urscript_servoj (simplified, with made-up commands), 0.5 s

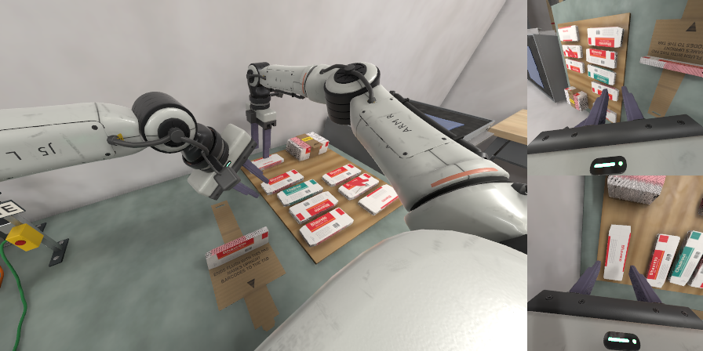R joints 105 30 -124 37 -61 86 97, 621 -390 955, 0 0 -100, -100 9 0, 68. L joints 108 0 -97 88 -75 47 -85, 404 -229 1017, 8 -59 -81, -10 80 -59, 32. Torso joints 336. Base. Camera 139 -50 1315, 62 -46 -64, -59 -81 0
right: servoj([1.8408, 0.5238, -2.1558, 0.6394, -1.0730, 1.5023, 1.6885])
right: rq_move(120)
left: servoj([1.8832, -0.0046, -1.6987, 1.5405, -1.3053, 0.8245, -1.4846])
left: rq_move(191)
set_torso([0.336])
set_base([0.000, 0.000, 0.0000])

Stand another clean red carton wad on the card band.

right: servoj([1.8397, 0.5237, -2.1559, 0.6391, -1.0731, 1.5017, 1.6886])
left: servoj([1.7269, 0.0422, -1.5755, 1.5632, -1.2143, 0.8154, -1.8572])
set_base([0.000, 0.000, 0.0004])
